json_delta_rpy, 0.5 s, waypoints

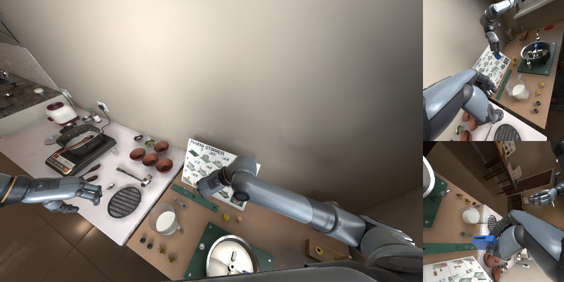R 398 0 296, 47 19 -86, -42 91 -3, 10, tips 17 33 124, 25 58 125, 6 59 125, -14 43 56. L 323 377 397, 0 -1 -100, -42 91 -1, 40, tips 17 -19 124, 26 -75 124, 6 -75 125, -13 -40 67. Base. Head -4 46. Camera 131 -6 851, 69 -5 -72, -7 -100 0

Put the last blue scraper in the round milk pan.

{"right": {"position": {"x": -179.2, "y": -15.5, "z": -89.6}, "rotation": {"roll": 1.8, "pitch": 0.9, "yaw": 34.8}, "grip": 0.00, "thumb": {"thumb_x": 3.4, "thumb_y": 19.3, "thumb_z": -6.1}, "index": {"index_x": -0.9, "index_y": -12.2, "index_z": -4.2}, "middle": {"middle_x": 0.0, "middle_y": -7.7, "middle_z": -3.6}, "ring": {"ring_x": 0.1, "ring_y": 0.1, "ring_z": 0.0}}, "left": {"position": {"x": -0.3, "y": 0.2, "z": -0.1}, "thumb": {"thumb_x": 0.1, "thumb_y": -0.5, "thumb_z": 0.0}, "index": {"index_x": 0.1, "index_y": 0.7, "index_z": 0.0}, "middle": {"middle_x": 0.0, "middle_y": 0.7, "middle_z": 0.0}, "ring": {"ring_x": -0.2, "ring_y": 0.0, "ring_z": -0.7}}}
